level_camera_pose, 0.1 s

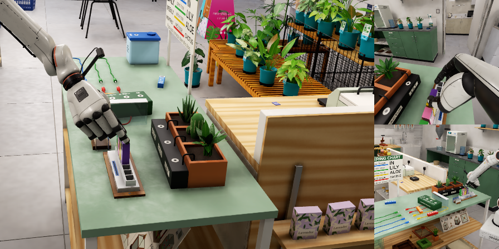R -140 640 1308, 61 79 9, 24 -8 -97, 24, tips 21 35 177, 21 98 178, 9 62 102, -14 58 91, -31 56 83. Base. Camera 773, 3 41 91, 100 -7 0
R465660577561579509524492403024t500500500i500500500m500500500r500500500l500500500 B500500500

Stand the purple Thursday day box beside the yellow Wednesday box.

R463654579566574515527496404024t499499501i499499500m500500502r500500502l500500501
